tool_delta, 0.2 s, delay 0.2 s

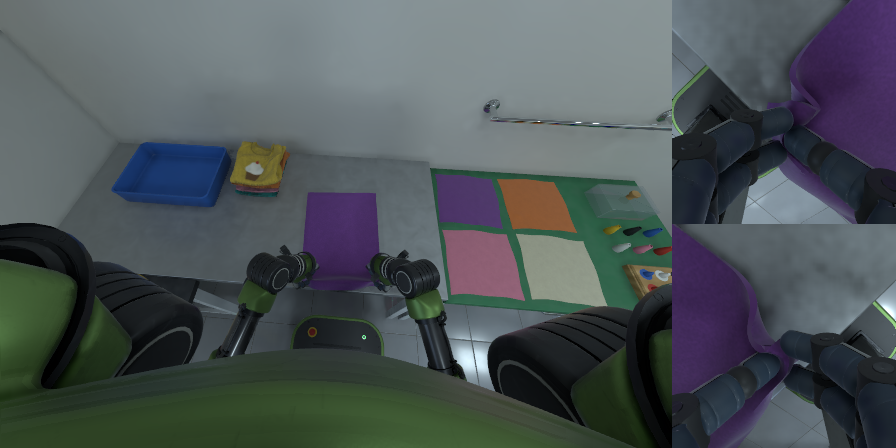R 133 737 189, 0 100 0, 66 0 -75, 0, tips 0 -11 146, 12 6 147, -12 6 146. L -95 735 194, 0 100 0, 77 0 63, 0, tips 0 9 145, 12 -3 147, -12 -4 147. Base. Head 5 62. Camera 784, 0 88 47, 100 0 0

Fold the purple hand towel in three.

R509491485498498502499t500518492i500487494m500488495 L506506483503498499500t500483492i500512494m500513494 B500500500
